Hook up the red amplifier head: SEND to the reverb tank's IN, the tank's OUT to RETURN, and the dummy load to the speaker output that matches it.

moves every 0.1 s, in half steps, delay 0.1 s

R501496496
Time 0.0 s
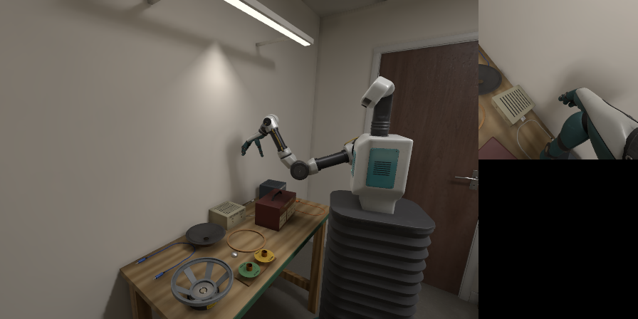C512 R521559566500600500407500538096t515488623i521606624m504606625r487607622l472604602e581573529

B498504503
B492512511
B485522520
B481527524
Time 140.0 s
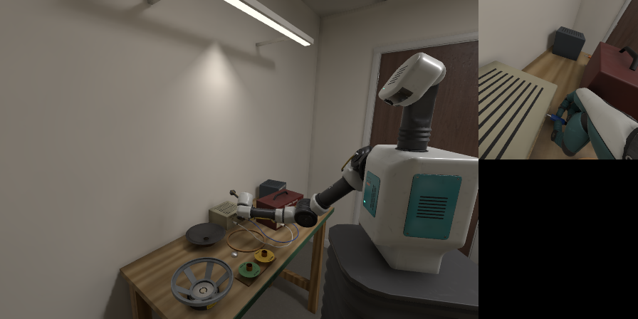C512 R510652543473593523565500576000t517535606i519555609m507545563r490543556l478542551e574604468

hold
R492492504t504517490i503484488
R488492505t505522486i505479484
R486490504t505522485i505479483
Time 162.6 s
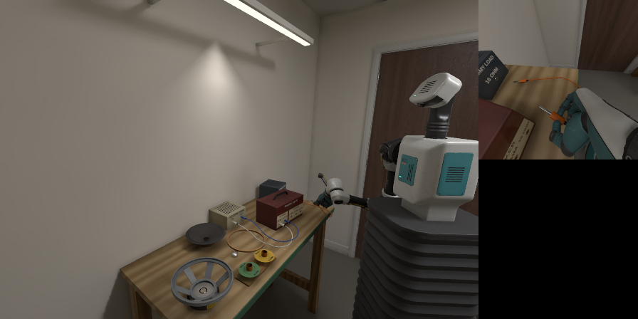C512 R617639558443579523568529568003t519534606i518557608m507546562r490543556l478541551e701619520

R479542468475494494500
R485532476480496496500
R487524481484496497500t501507497i502492496
R492512487490498497500t501504498i501495498
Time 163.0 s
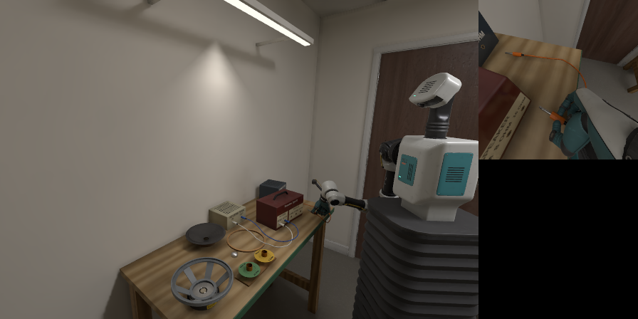C512 R612649551446584506567539564003t519534606i518557608m507546562r490543556l478541551e697620519

hold
hold
Ri501494497
hold
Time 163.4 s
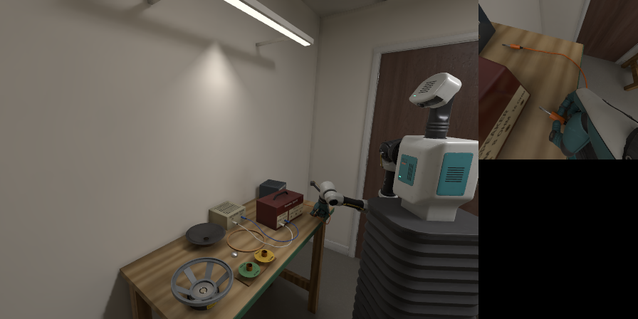C512 R611651549447585502567541562003t519534606i518558608m507546562r490543556l478541551e695620519

hold
hold
R497498501
hold
hold
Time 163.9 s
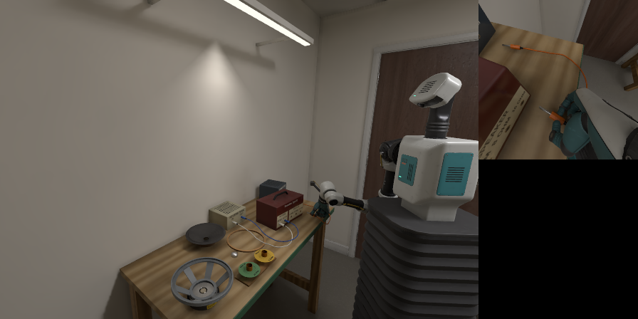C512 R611651550447585502567540563003t519534606i519558608m507546562r490543556l478541551e696620519

hold
R495500503502494501500
R492502506502488501500
R491502508502486501500
R491502508501488503500
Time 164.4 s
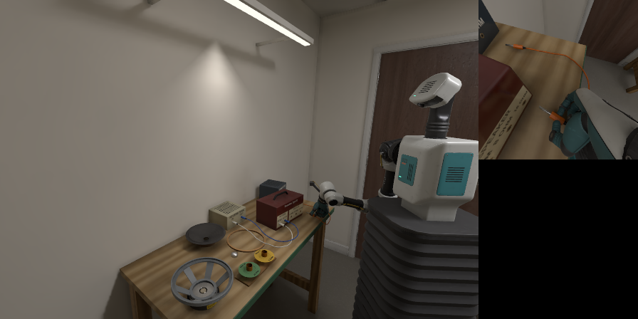C512 R610652550447585500564540565003t519534606i519558608m507546562r490543556l478541551e696620521

R491502508501488503500t499505498
R494500506502488501500
R491498508500492500500
R491500510500494500500
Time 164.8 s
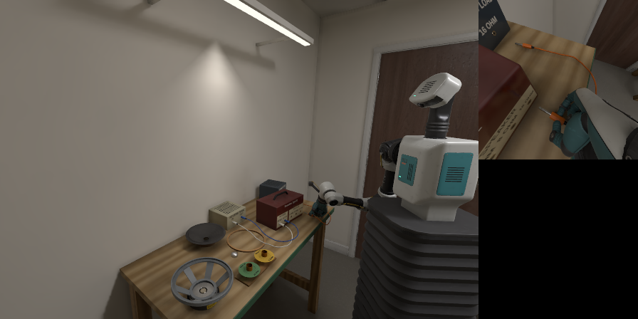C512 R609652552446584496558540571003t518534606i519558608m507546562r490543556l478541551e698618524

R488500511
R489500509
hold
R496496501
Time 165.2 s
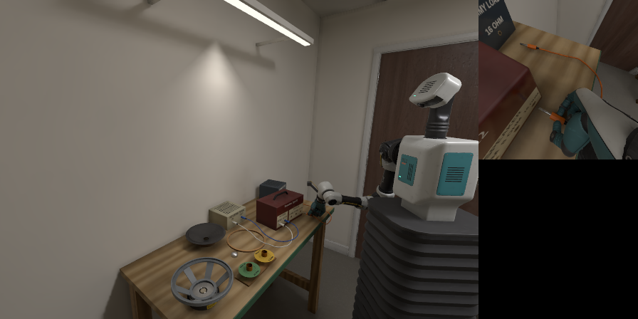C512 R607653554446584495556540572003t518534606i519558608m507546562r490543556l478541551e697617528

hold
hold
hold
R496496501500506500500
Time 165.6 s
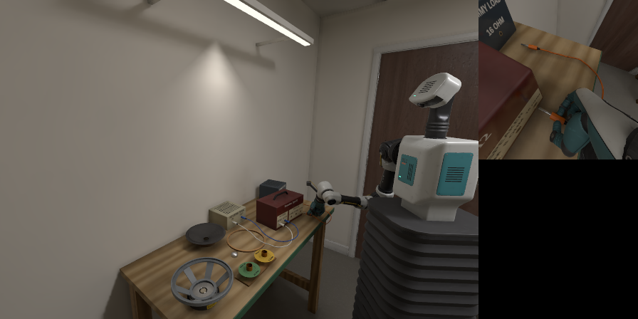C512 R607653555446584495556540572003t518534606i519558608m507546562r490543556l478541551e696617528

R491496501500510500500
R491496503500510500500
R493498502
R495498503
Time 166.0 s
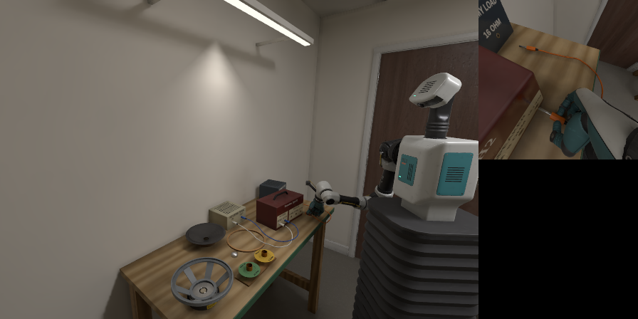C512 R606652556446584497559541569003t518534606i519558608m507546562r490543556l478541551e694618527

R495498503
R494498504
R492498504
R492498504
